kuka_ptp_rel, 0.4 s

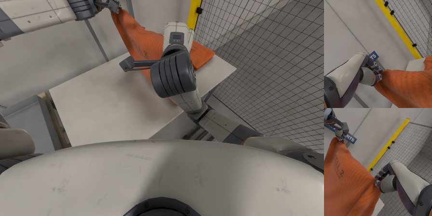R joints 41 -6 -49 137 -39 -115 26, 462 -30 1278, 64 -8 -76, 76 -9 65, 0, tips 15 45 121, 18 59 126, 3 58 126, -12 51 122, -28 53 109. L joints 106 48 -107 92 27 -31 78, 750 206 1277, 63 -14 -76, -75 16 -64, 0, tips 15 -36 124, 22 -51 126, 2 -50 126, -12 -48 122, -28 -49 109. Torso joints 822. Base. Head 0 63. Camera 111 2 1513, 45 0 -89, 0 -100 0

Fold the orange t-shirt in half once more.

R: PTP_REL {A1 0.23, A2 -0.35, A3 -0.57, A4 -0.07, A5 -0.52, A6 -0.40, A7 -0.06}
L: PTP_REL {A1 0.10, A2 0.56, A3 0.05, A4 0.50, A5 -0.10, A6 0.03, A7 0.02}
